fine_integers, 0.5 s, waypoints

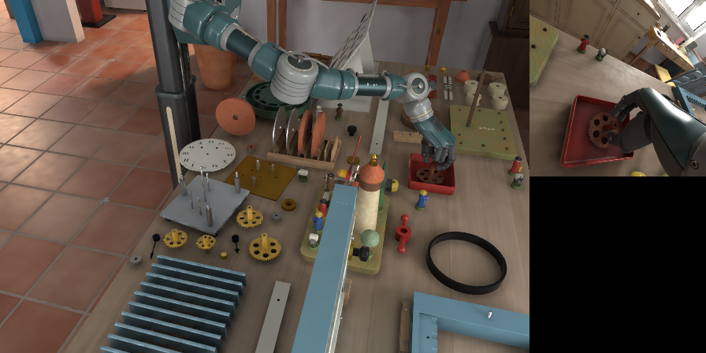R 738 -174 860, 0 -1 -100, 90 -43 0, 25, tips 15 26 125, 24 66 125, 6 66 125, -10 41 65, -21 39 59. Base. Camera 562 -1277 1622, -21 76 -62, 97 25 -2
73849,-17378,86033,26553,16756,-107,2492,1463,2639,12454,2411,6625,12519,600,6637,12540,-1004,4073,6531,-2111,3944,5914,0,0,0

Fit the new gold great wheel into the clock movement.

71127,-14568,92857,26553,16769,-105,2489,1469,2597,12454,2409,6632,12518,598,6645,12537,-1009,4075,6551,-2112,3959,5848,9,2,0
